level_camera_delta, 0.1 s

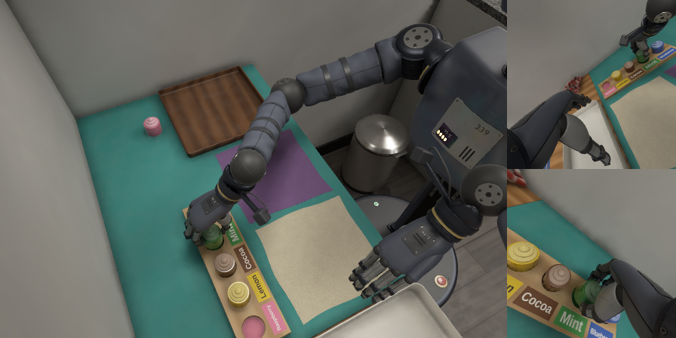R -95 778 353, 0 100 0, -90 0 -44, 42, tips 15 18 124, 22 75 126, 4 75 126, -13 69 122, -28 71 109. L 233 618 225, 0 100 0, 88 0 47, 96, tips 15 12 123, 21 -106 124, 4 -106 125, -13 -107 122, -28 -104 102. Base. Camera 837, 0 82 57, 100 0 0

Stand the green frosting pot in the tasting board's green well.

R501503502500500500485t501511498i500493499m500496499l500500500 L500500500 B500500500
